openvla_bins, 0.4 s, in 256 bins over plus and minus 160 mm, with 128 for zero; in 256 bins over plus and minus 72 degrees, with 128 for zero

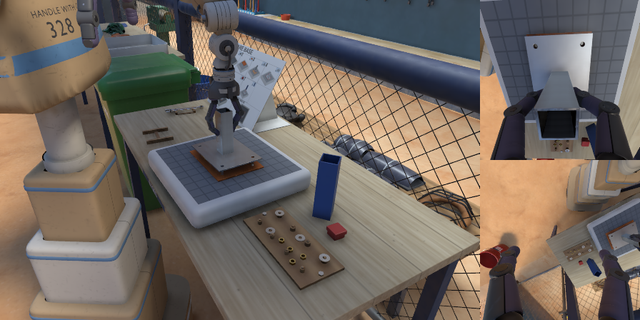R -159 -173 446, 0 87 50, 4 -50 87, 126, tips 0 -74 146, 0 74 147. L -44 -89 1025, 0 88 48, 86 -24 44, 31, tips 0 23 146, 0 -24 146. Base. Camera 599, -1 -87 -50

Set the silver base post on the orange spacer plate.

128 128 128 128 128 128 255 128 128 128 128 128 128 128 133 131 128 128 128 33 128 128 128 128 128 128 128 128 128
